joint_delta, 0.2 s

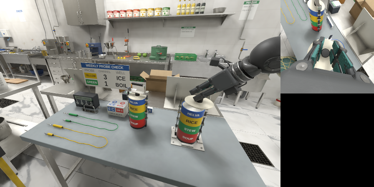R joints 148 80 72 133 103 74 31, 541 -297 323, 61 31 -73, 45 -89 0, 27. Torso joints 451. Head -6 26. Camera 142 -11 531, 89 -9 -44, -10 -99 0

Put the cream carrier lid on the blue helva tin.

R507473491494446530598473
